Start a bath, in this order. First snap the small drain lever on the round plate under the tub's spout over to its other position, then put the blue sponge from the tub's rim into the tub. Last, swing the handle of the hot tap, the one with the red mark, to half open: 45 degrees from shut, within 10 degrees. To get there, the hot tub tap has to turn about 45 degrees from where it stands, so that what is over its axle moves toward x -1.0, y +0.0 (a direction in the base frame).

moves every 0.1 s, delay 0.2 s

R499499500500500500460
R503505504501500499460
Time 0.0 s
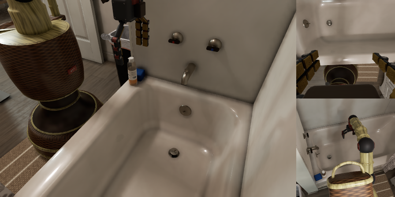C541 R483578398499600500455500411132e410456452

R508515509502501497460
R514528515503501496500
R519538520504501494460
R522543523505502492460
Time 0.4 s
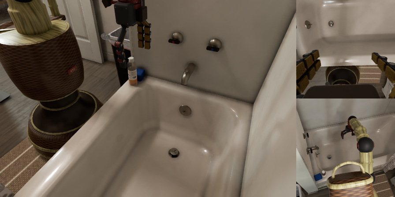C541 R487585402502600503454504411122e412459451

R523544524506502492460
R523545525506502491460
R523545524506502491460
R522545524506502491460
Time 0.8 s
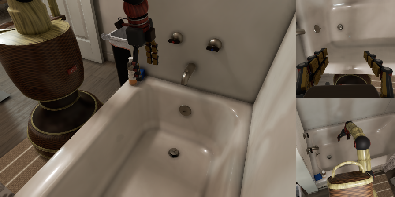C541 R497605412512599511452516414086e421468449

R523545524506502491460
R524545525506502491460
R523544524506502491460
R523544524506502490460
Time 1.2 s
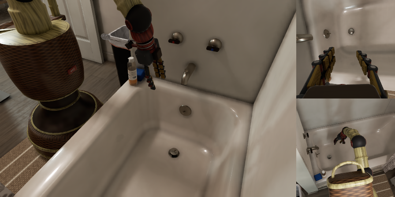C541 R507624422524595519452529417050e429481446

R523544524506502490460
R523544525506503491500
R523544524506503491500
R523544524506502490500
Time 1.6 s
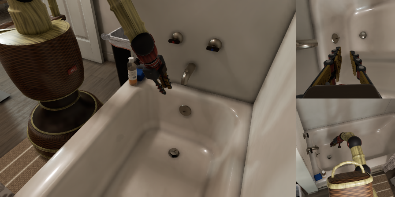C541 R517644433535590527453541422014e437497446

R523544524506502490500
R523544524506503491500
R523545524506503491500
R523545523506503490500
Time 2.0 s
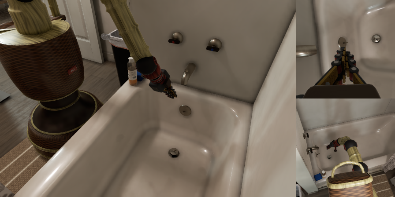C541 R527664443546582533456553428000e443519447

R522544521506503490500
R518538518505503492500
R513530514503502493500
R508517507502502495500
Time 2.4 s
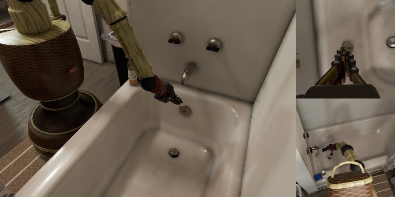C541 R536683453556574538460564434000e446543450

R503506502501501497500
hold
R499498500
hold
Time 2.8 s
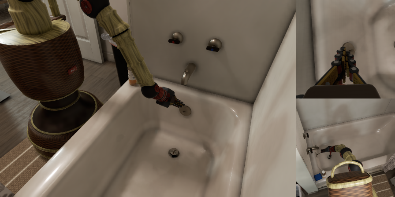C541 R539688455559571538462567436000e446550451

hold
hold
R499496500
hold
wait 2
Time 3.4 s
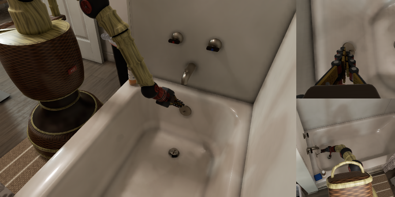C541 R539688455560571538462567436000e445550451

hold
R505507505
R510517511
R513524515
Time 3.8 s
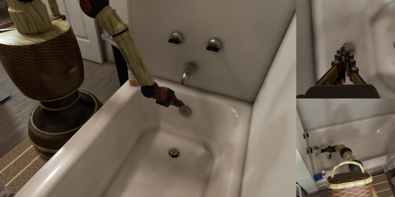C541 R540689455560571538462567436000e446551452

R515523515
R512522512
R508520509
R505516505
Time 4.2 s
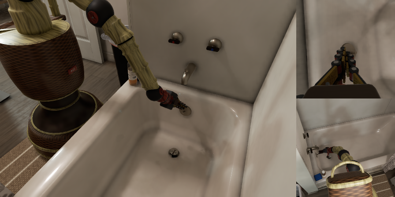C541 R545700461559571539462567436000e449564456

R502512503
R501511501
R499512500
R499513500
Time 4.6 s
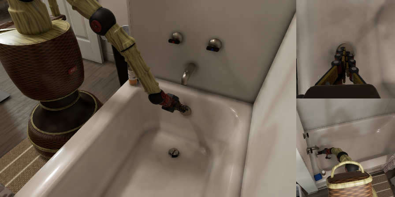C541 R547707463559571538462567436000e449572457

R499513501
R499512501
R500511500
R499506500
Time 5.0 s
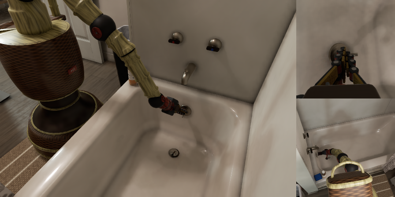C541 R547713463559571538462567436000e448578457

hold
hold
R493496494499499501500
R487488488498496501500
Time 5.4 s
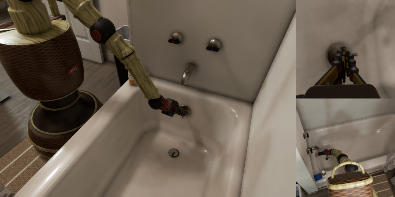C541 R547714463560570539463567436000e448580457

R482477488497491502500
R480467494495486502540
R478463502494482502540
R476464508494481503540
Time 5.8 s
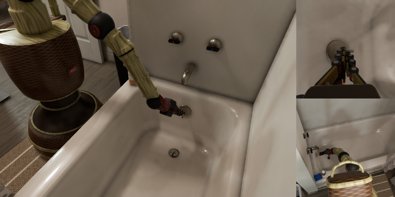C541 R541708459555573541468564430000e448573454

R477464513494481503540
R478465517495480503540
R478466520495480503540
R478466522495481503540
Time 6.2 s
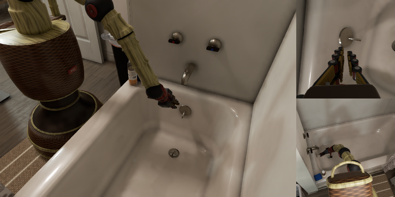C541 R531693464539579548489556418018e450550453

R478467525495481503540
R477469527495480503540
R477470528495480503540
R477471529494481503536
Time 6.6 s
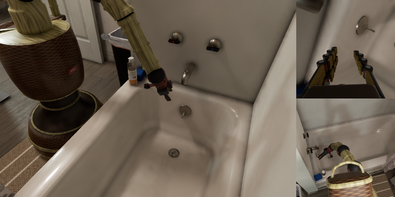C541 R521680474523584550511549413054e451534458

R477472529494481502500
R476474530495480502500
R475476530496480503500
R475478530495481503500
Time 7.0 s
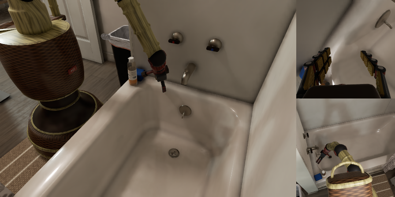C541 R512669486508588546533541415089e450520467

R475480530495481502500
R475481530495481502500
R474484529495481502500
R474486528495481502500
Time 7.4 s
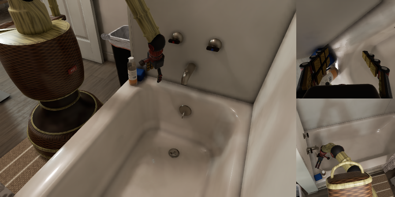C541 R501661498493592539555536425089e449509478

R474489527495481502500
R475492525495481502500
R476496521495481501500
R479499518495482501500
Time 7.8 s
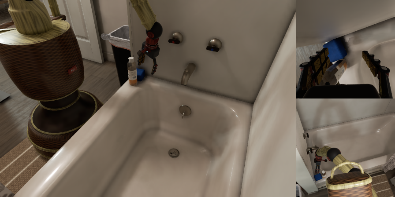C541 R491658510482594528573532440089e447503490

R484503513496486501500
R491504507497490501500
R495503502498495500500
R498500501499498500500
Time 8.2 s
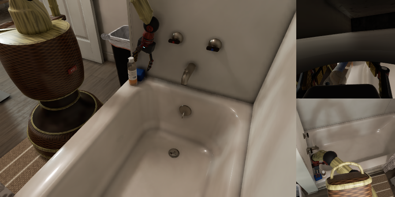C541 R484659515476595518584530455089e446502498

hold
Re507502499
hold
hold
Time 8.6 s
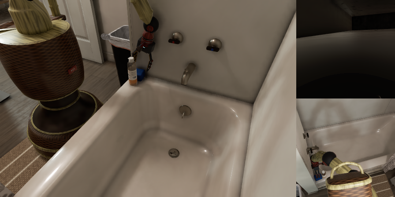C541 R483659515475596516585529456089e447502499

hold
hold
R496506501501500500500
R492516501502500501500
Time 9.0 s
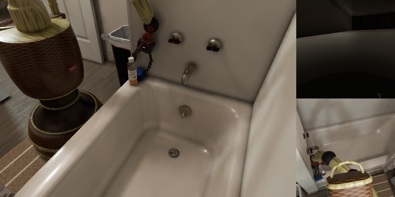C541 R484660515475596516585529456090e448502499

R490522502
R492520503501500501500
R493518503
R495516503501501500460
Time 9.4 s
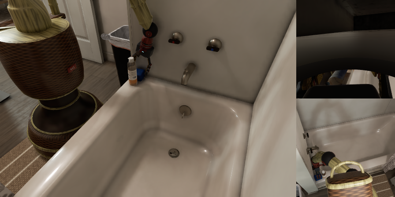C541 R480668516473595518584532457089e450509499

R494514503500500500460
R495512502500500499460
R497507501
R499501500500500499460
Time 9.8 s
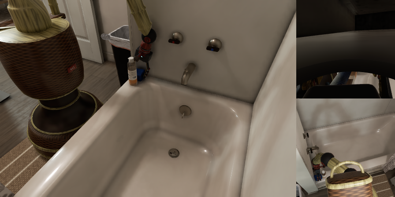C541 R478675518473595518584532457088e451515500

R499498500500500500460
R499498500500500500465
hold
hold
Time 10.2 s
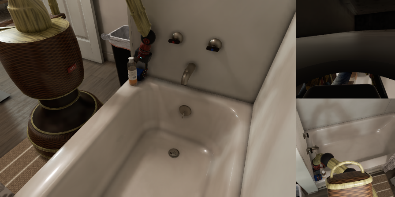C541 R478676518474595519584532457057e451515500

hold
hold
hold
R499488499
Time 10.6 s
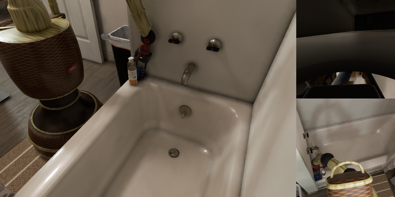C541 R478676518474595519584532457041e451515500

R498477498500501500500
R499474498500503500500
R498480498500507500500
R501487498500512500500
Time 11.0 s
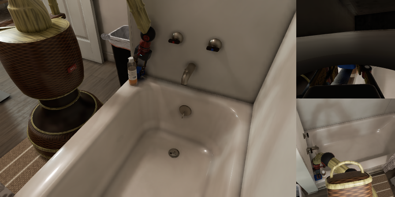C541 R478669517474595519584532455041e449509499

R503491497500516500500
R505492495500519500500
R507492493500520500500
R510493492500519499500
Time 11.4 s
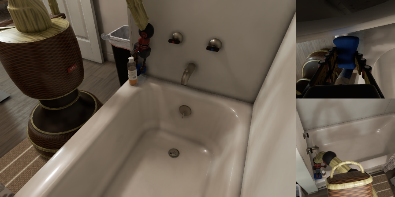C541 R479665516479595524572531438040e447505496

R512494490499519499500
R513495487499519499500
R514496484500519499500
R515497481500519499500
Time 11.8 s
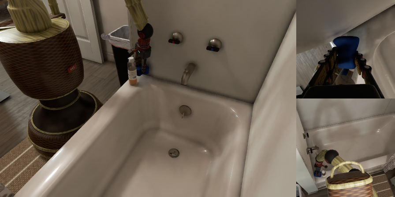C541 R484663512486595527554530421040e446503493

R516499478499519499500
R516501475499519499500
R516504471499519499500
R515506467499520498500
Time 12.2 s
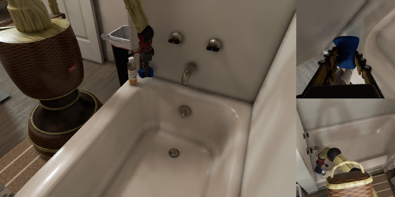C541 R492663503497596529526529408040e447503485

R515509464499520498500
R513512462499519498500
R511516458499519498500
R508520455499519498500
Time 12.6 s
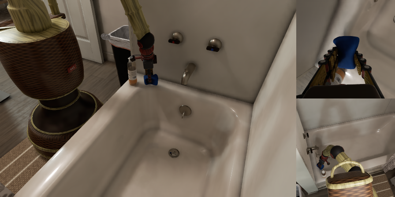C541 R498668488507596528499528404040e447507476

R505524453499519498500
R503527453499518498500
R501529452499518498500
R498531454499517498500
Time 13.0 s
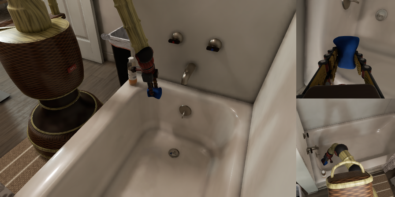C541 R502679468516596524473528408040e447517464

R496532455499517497500
R495534457499516497500
R494535458499516498500
R493537459499516498500
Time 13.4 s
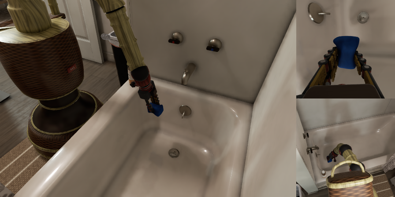C541 R501693449524595519452528417040e444531453

R491538461499516497500
R490540463499516497500
R491541464499516497500
R491543467499516497500
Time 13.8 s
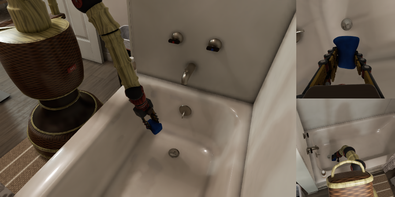C541 R498710432530595512434530431040e439549445

R490544469499517497500
R490545472500518497500
R491547474500518497500
R493548478500518497500
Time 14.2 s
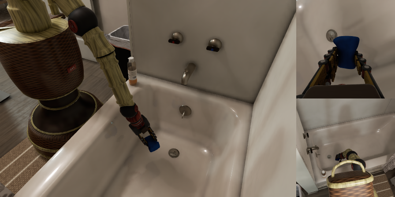C541 R495729419535594505420532449040e433570441

R494547483500518497500
R496540490500517497500
R497532495500513497500
R499525499500507498500
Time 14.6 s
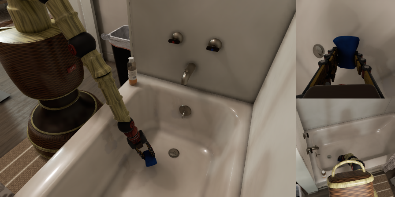C541 R492750411538593497411535472040e427592441

R500520500499503499540
R500511501
R499503501
hold
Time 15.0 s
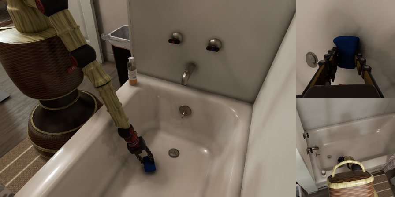C541 R492759410538592494409536479040e425603443

R500499501
hold
hold
hold
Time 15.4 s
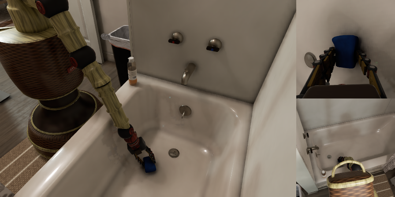C541 R492759410539592493409536478065e425603443

hold
hold
R495488501
R491477503501499499500
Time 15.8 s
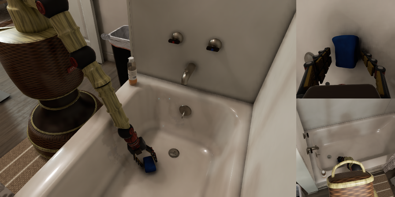C541 R492759410539592493410537478080e425603444

R494469506504497498500
R497467510507495496500
R503464514508493495500
R506462518509492494500
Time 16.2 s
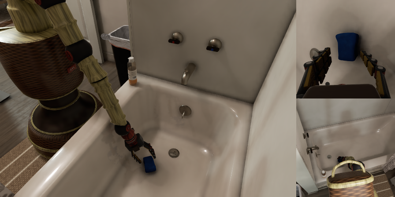C541 R490748412542591499412541477080e421593443

R510458520509492493500
R511455523509492493468
R512453525510491492500
R513451526510491491500
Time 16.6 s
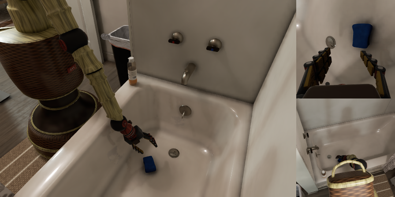C541 R494731421550586514419552473080e420579441

R513451526510491491500
R513450526510491492500
R513450525510491492500
R513449525510492491500
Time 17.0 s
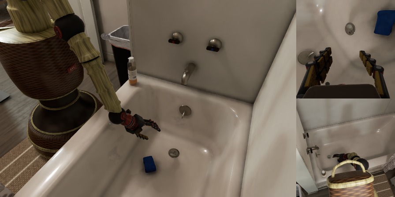C541 R499711431557576532429564471068e420566441

R513450526510492491500
R513450526509492491500
R513449526509491491500
R512449526509491491500
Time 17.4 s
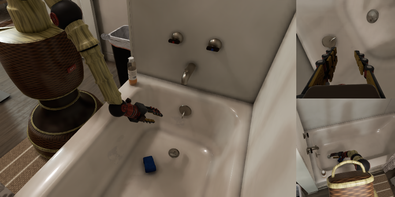C541 R505691441561564546441576473048e421555442

R512449525509492491500
R512449525509492491500
R512448525509492491500
R512448524509491491500
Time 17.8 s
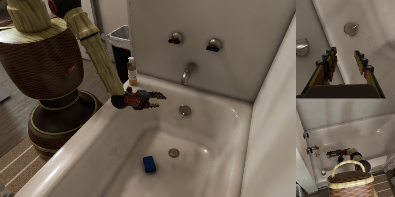C541 R509672451562552558452584476048e421548443

R511448525509491490500
R511449524509492490500
R510449525509492490500e503494507
R511448525509491490500
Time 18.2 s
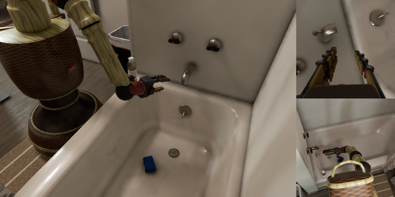C541 R515649462560535572467593482048e423539446

R510448525509491489500
R511448524509491489500
R511449526509491489500
R511451526508491488500
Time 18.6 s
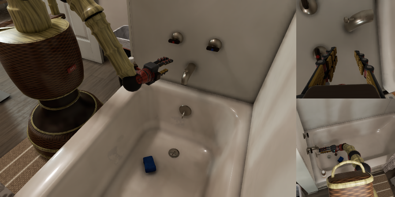C541 R520628472555518582483598491048e425534450

R511461526507492489500
R511472525506493490500
R510486524
R509494521502499498465
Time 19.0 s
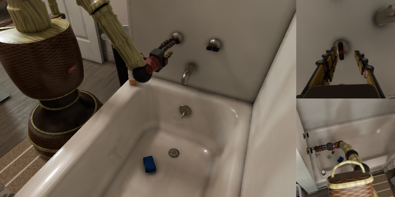C541 R524613482548504588496600498048e428532453

R508497519
R507497517
R504498510
hold
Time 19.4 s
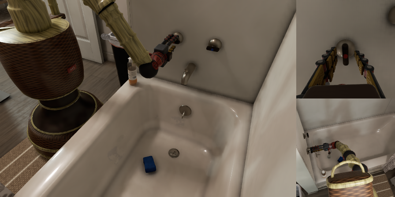C541 R529611492546500589499600500045e432534458

hold
R499497499
hold
hold
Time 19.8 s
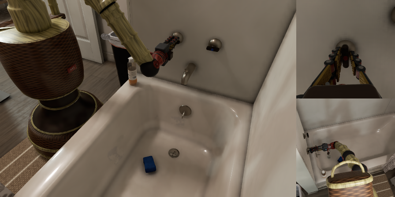C541 R529612492546500589500600500018e432534458

R499498500498500496500
R499498500496500491500
R499498500494500488500
R499498500493500486500
